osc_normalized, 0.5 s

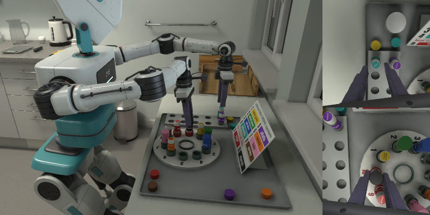R 466 83 88, 16 -2 -99, -17 -98 0, 32. L 613 250 110, -1 0 -100, 18 -98 0, 41. Base. Camera 490 -912 642, -13 89 -44, 99 14 -1

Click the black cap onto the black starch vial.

[0.000, 0.000, 0.160, 0.000, 0.000, 0.000, 0.65, 0.000, 0.000, 0.000, 0.000, 0.000, 0.000, 0.37, 0.000, 0.000, 0.000]
